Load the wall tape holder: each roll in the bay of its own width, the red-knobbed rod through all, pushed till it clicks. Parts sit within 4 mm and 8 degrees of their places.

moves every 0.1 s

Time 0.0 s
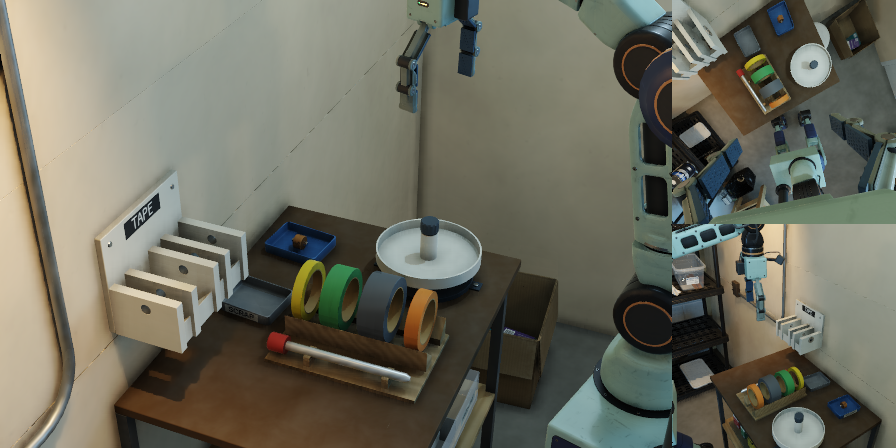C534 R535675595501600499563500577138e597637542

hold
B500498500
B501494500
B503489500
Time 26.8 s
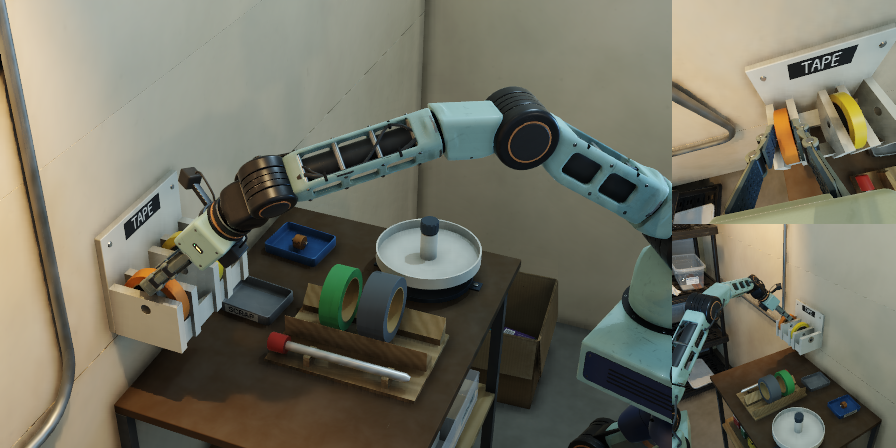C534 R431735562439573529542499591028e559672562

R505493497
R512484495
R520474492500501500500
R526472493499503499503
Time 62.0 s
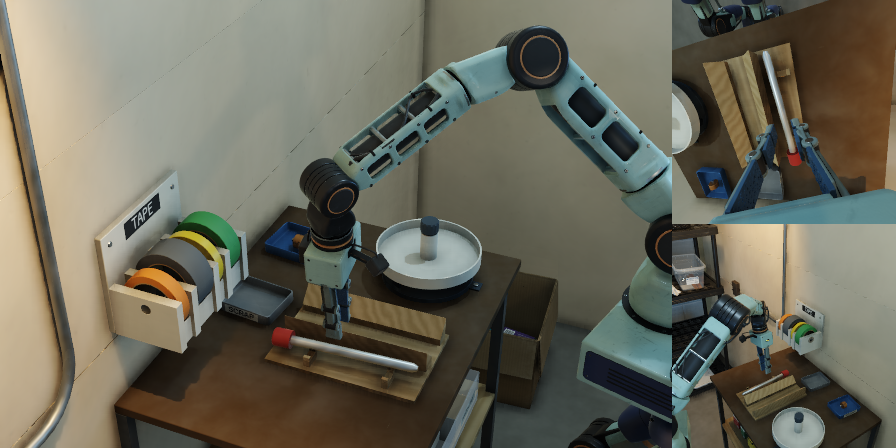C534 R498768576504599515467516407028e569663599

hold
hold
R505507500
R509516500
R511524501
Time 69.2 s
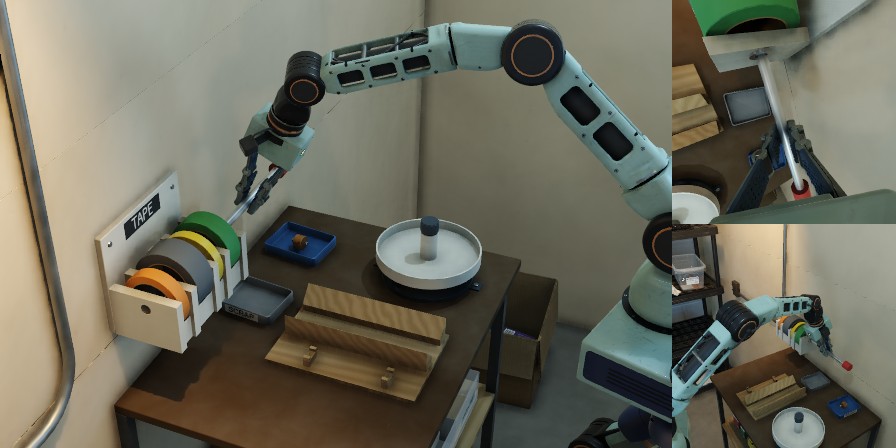C534 R459745632463591518417459537014e571665607

R498499495
R498500496
R499500498
hold
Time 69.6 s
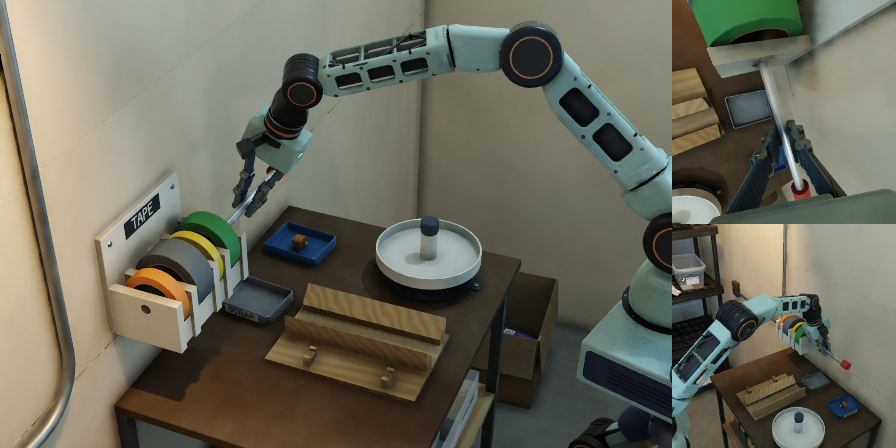C534 R458745630463591518417459537014e570665606

hold
hold
R497499494
R494499487
R492500480
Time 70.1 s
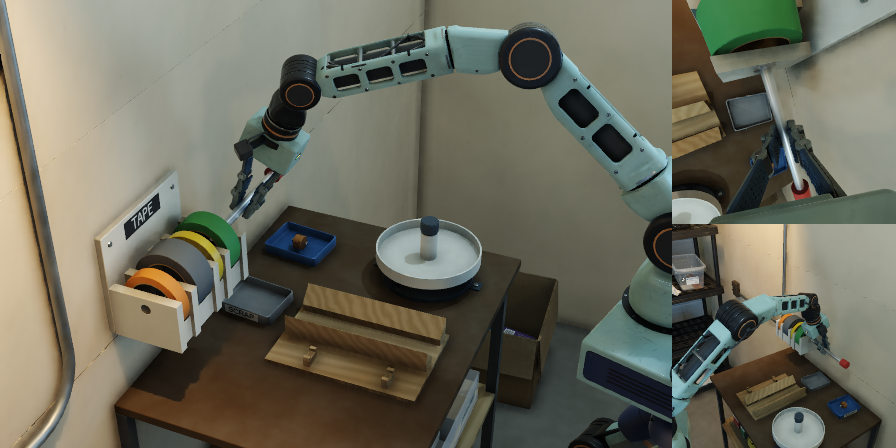C534 R457745628463591518417459537014e569665605

R491500478
R490499476
R489499476500500501500
R491500478
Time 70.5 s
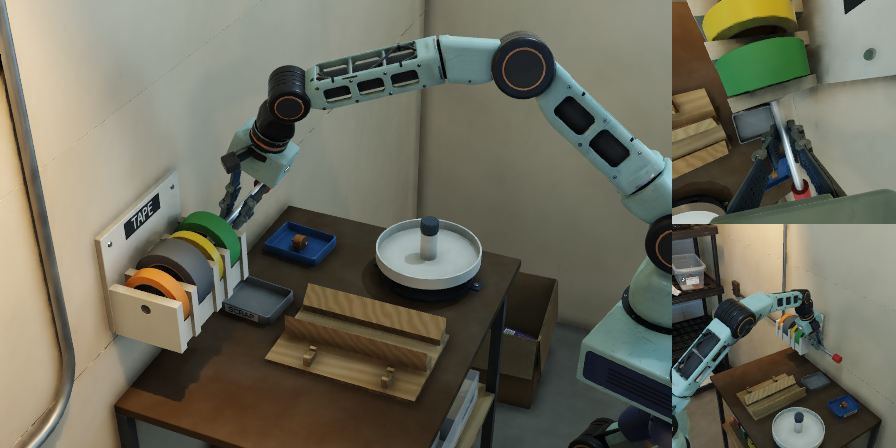C534 R453745618463591518417458537014e566667600

R493499482
R495499488
R496499492499500500531
R498499496
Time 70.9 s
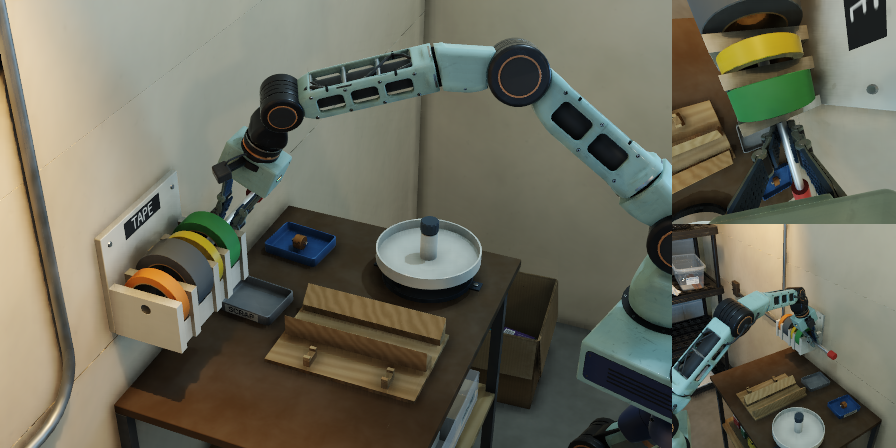C534 R450745612462591518417459537015e564668598

hold
hold
R500501500
hold
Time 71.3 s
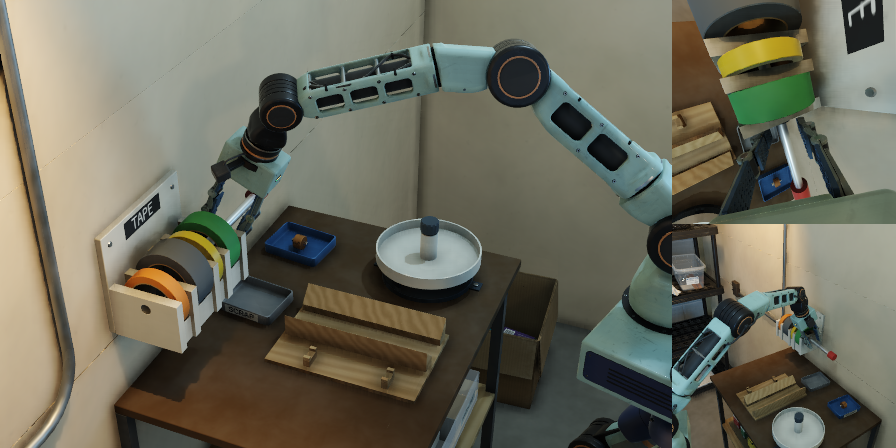C534 R450745611462591517417459537045e564668598

R501500501
R504500508
R507501518
R512501530
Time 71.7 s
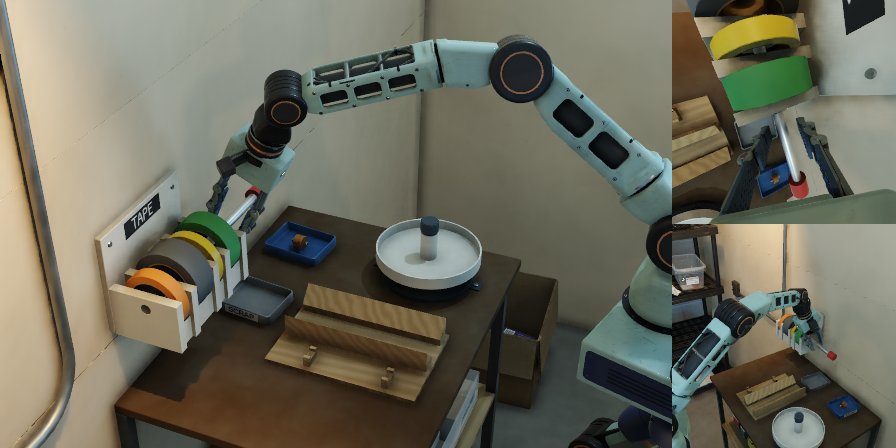C534 R452746617462591517417458537045e565668600

R516501537
R518500540
R517501537
R514501532
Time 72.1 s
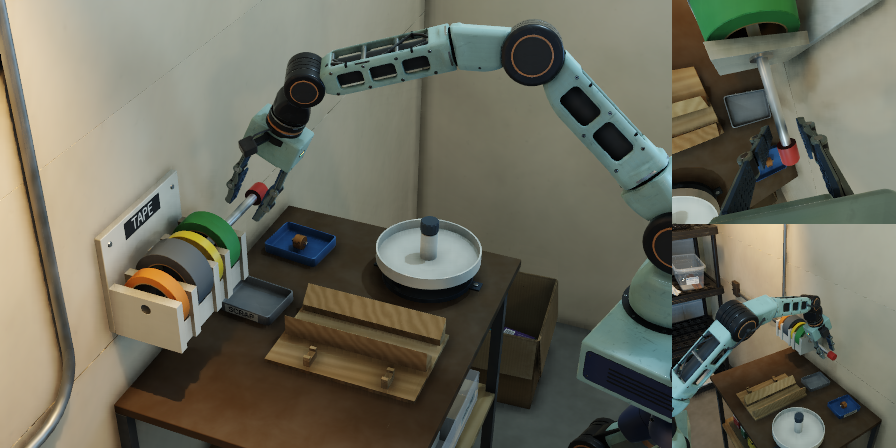C534 R460746633462591517417458537045e571665607

R511501525
R507501517501500499500
R504500510
R502500505
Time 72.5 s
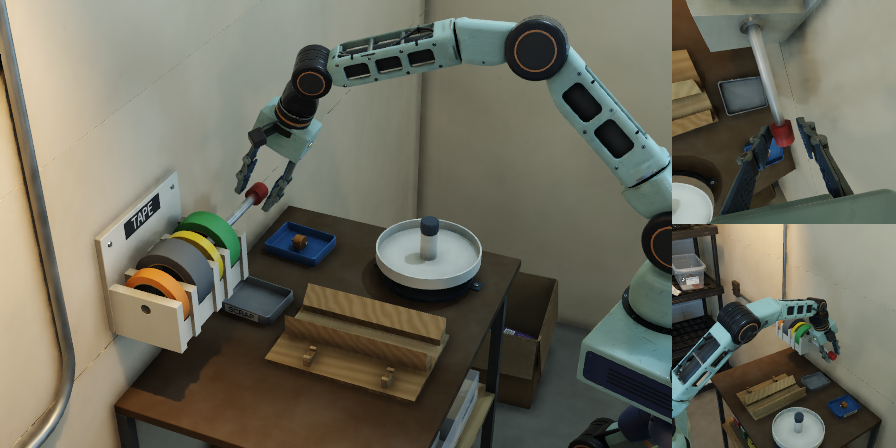C534 R462746640463591518417459537045e573664611

hold
hold
R500500500500500500460
R500500500500500500460
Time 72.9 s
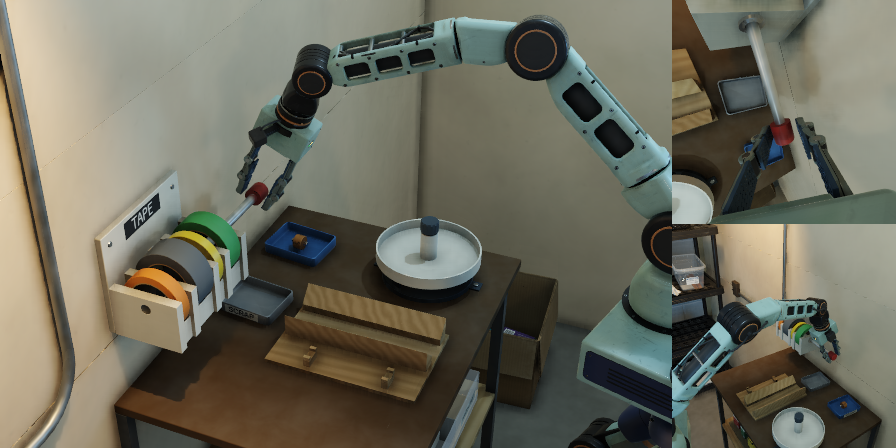C534 R462746640463591518417459537037e573664611

R500500500500500500460
R500500500500500500468
hold
hold
R498500496
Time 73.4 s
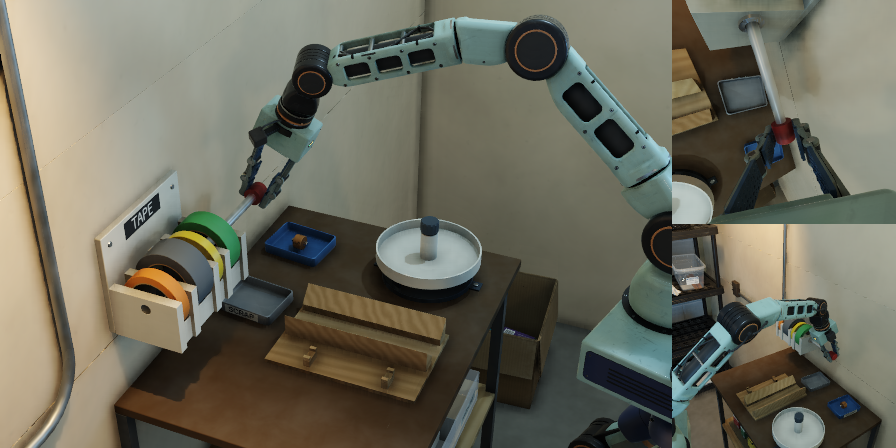C534 R463746640463591518417459537030e573664611

R496500490
R492500482
R490499476
R486500468
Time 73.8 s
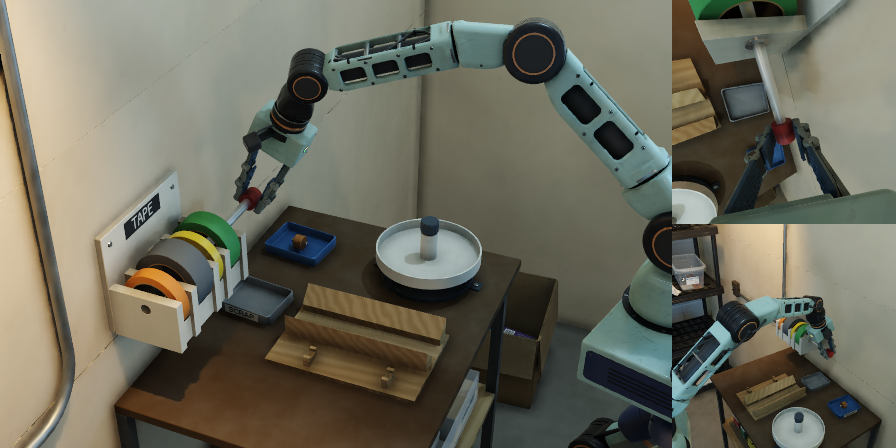C534 R460746634463591518417459537030e571665608

R486500468
R487500470
R487500471
R488499474
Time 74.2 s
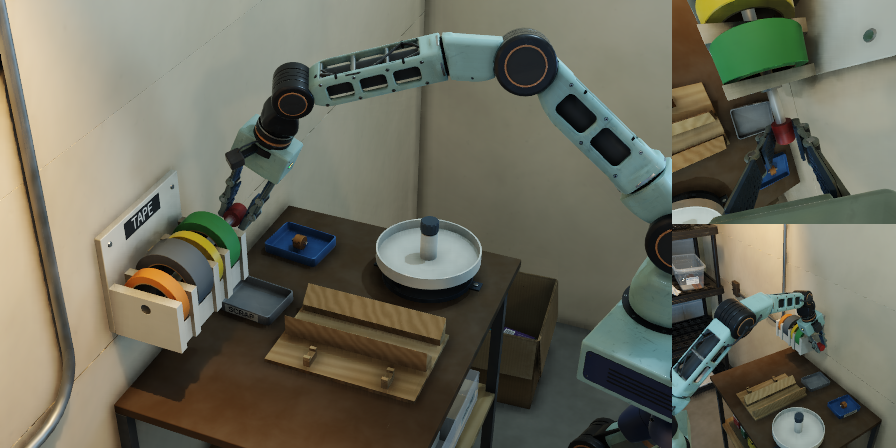C534 R454745621463591518417459537030e567666601

R490500477
R493500484
R494500488
R495500490
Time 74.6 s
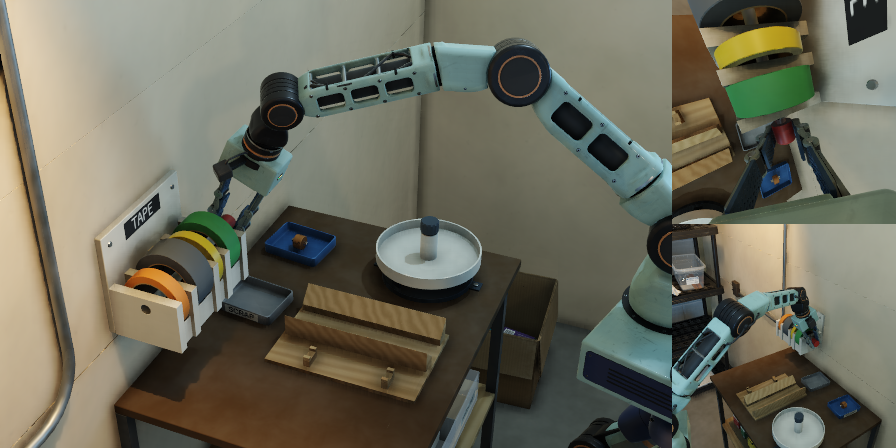C534 R451745613463591518417459537029e564668598

R496500490
R496500490
R495500488
R493500485
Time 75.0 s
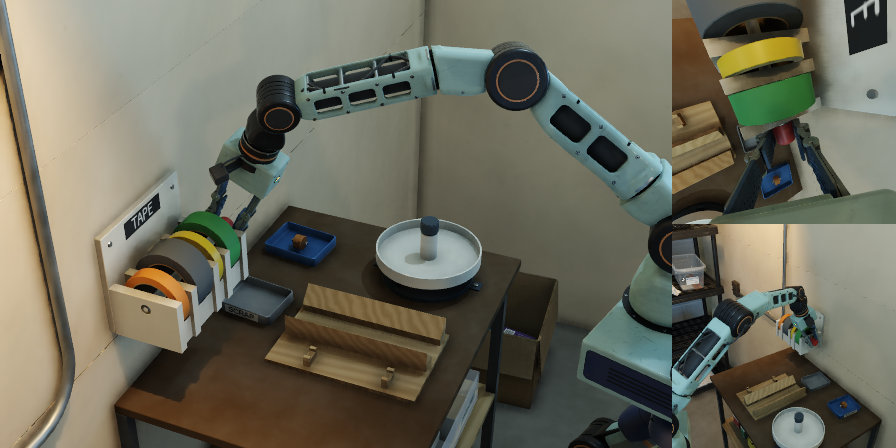C534 R450745611464591519417459537029e563669596

R492500482
R491501481
hold
hold
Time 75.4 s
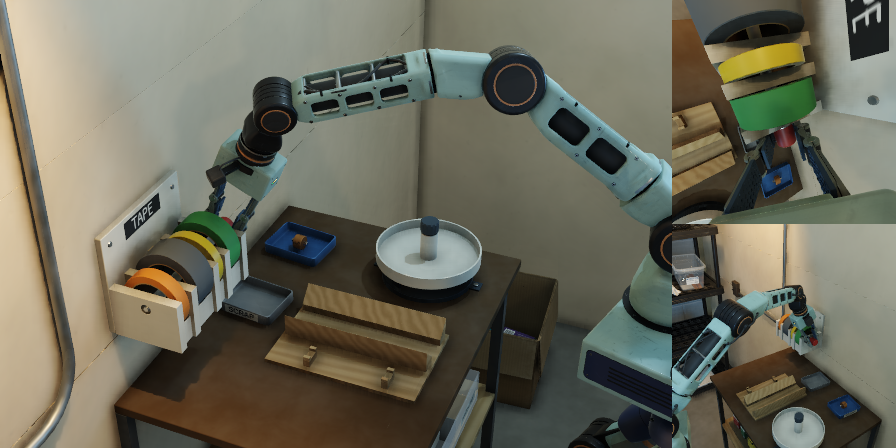C534 R449745610465591520417459538030e561670595

hold
R495500489
R497500492
R498500496
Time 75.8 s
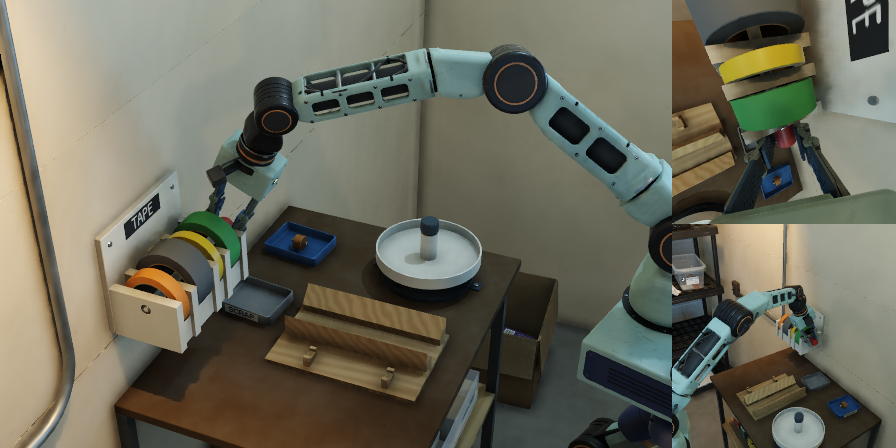C534 R449745610464591519417459537030e562670595

R500500499
R501500501
R501500502
R502500503
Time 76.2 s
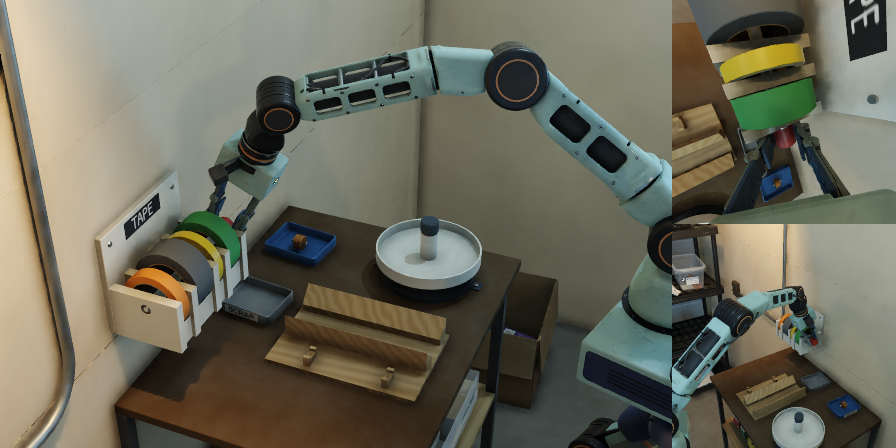C534 R449745610463591518417459537030e563669596

hold
R502500503500500500500
hold
hold
R501500501
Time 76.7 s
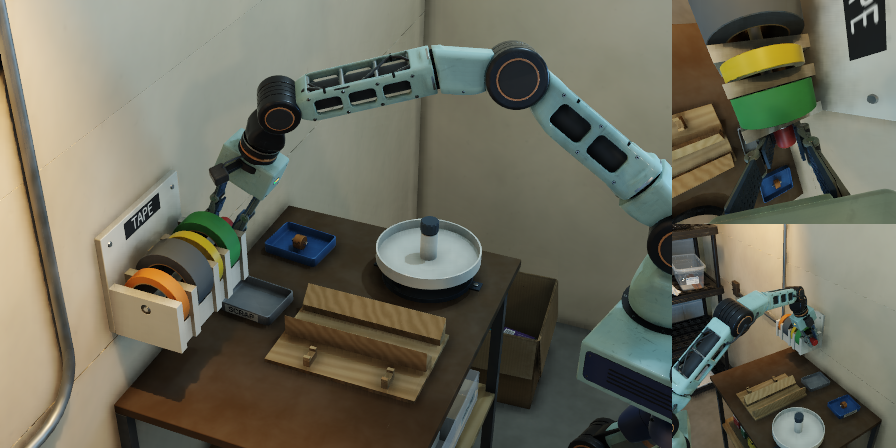C534 R449745610462591517417459537030e563669597

R500500500500500500520
R500500499
hold
hold
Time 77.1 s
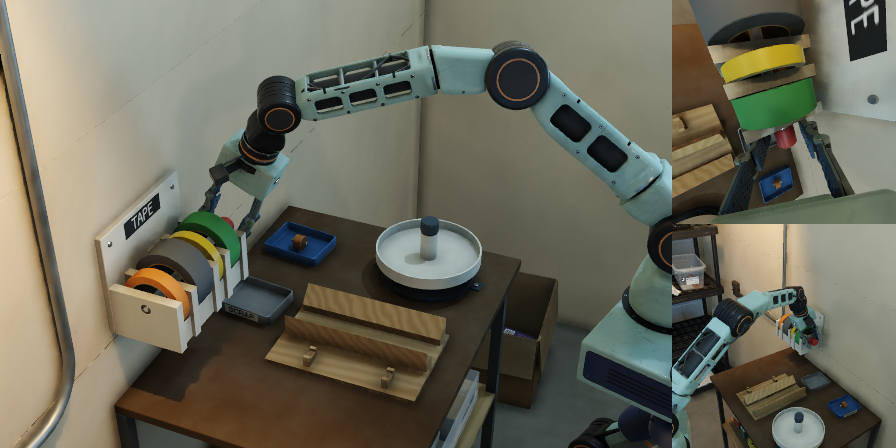C534 R449745610462591517417459537050e563669597

R500498500
R503492499
R507484497
R513474496
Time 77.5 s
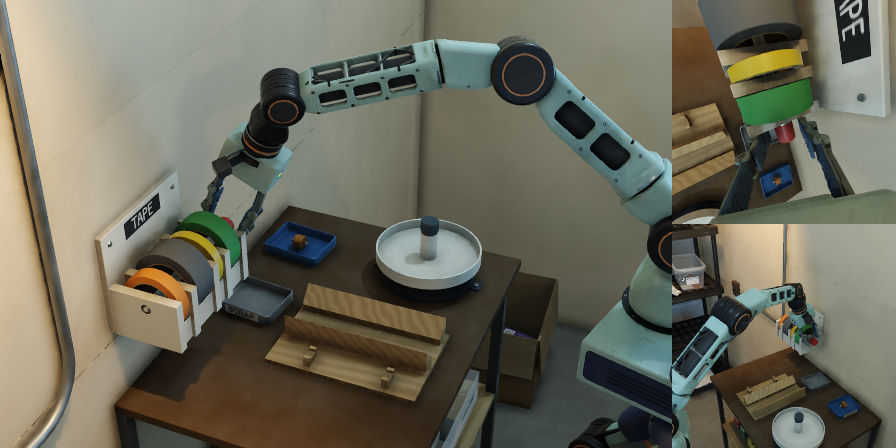C534 R452740609462591517417458537050e565667596

R516467496500500500512
R521462498
R524460500500500500522
R524463501
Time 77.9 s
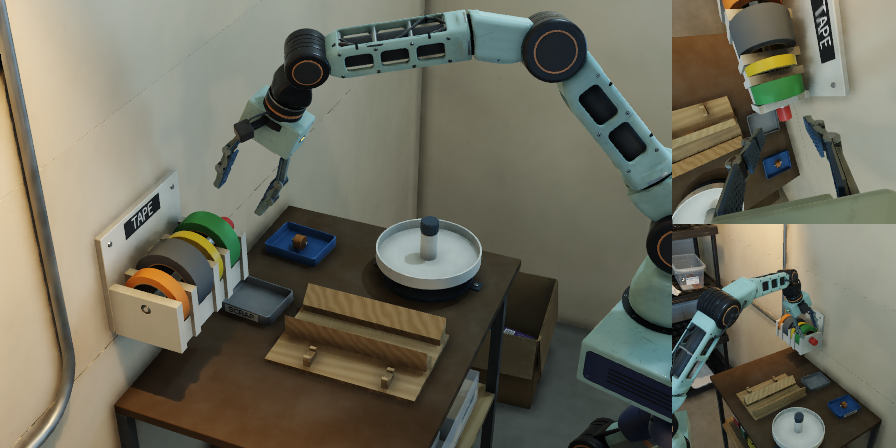C534 R461723608461591518417458537072e575657595

R521468501500500499509
R517474502
R514479502500500499503
R510486501e508496502
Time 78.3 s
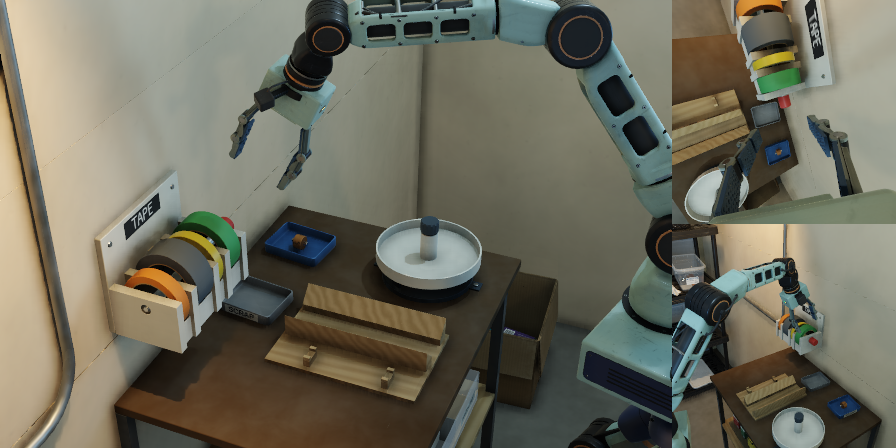C534 R468712609462591518417458537080e583651594

R506491500e505498503
R503496501
hold
hold
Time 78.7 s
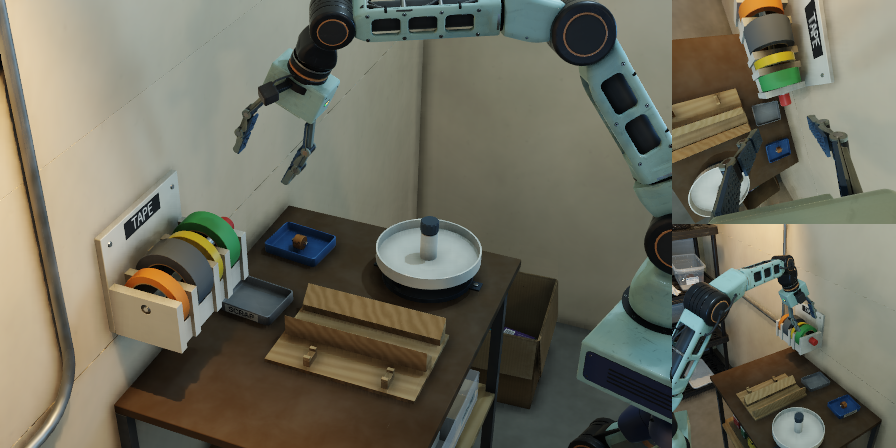C534 R469711609462591518417458537080e584650595

hold
hold
hold
hold
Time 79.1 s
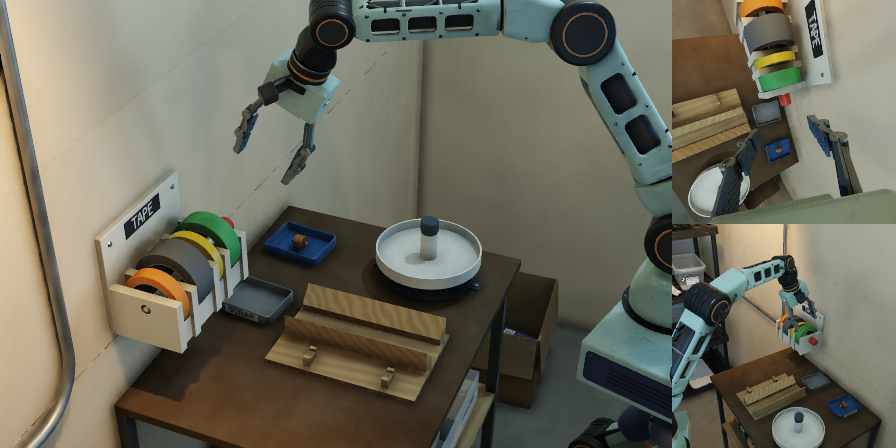C534 R469711609462591518417458537080e584650595

hold
hold
hold
hold
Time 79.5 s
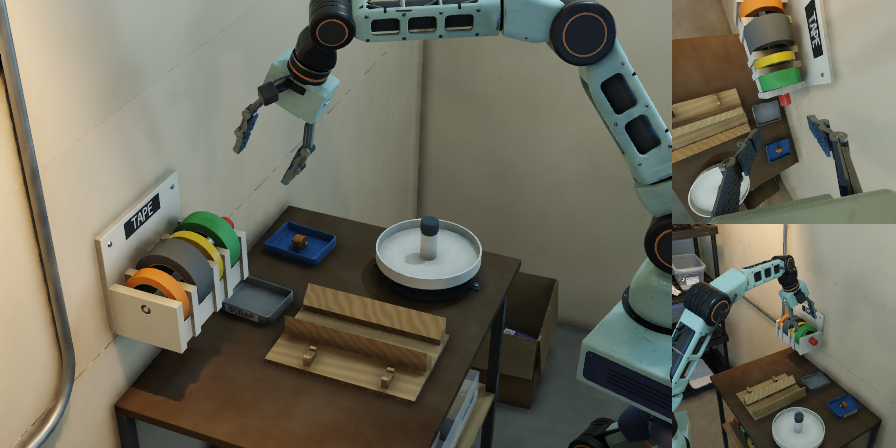C534 R469711609462591518417458537080e584650595

done
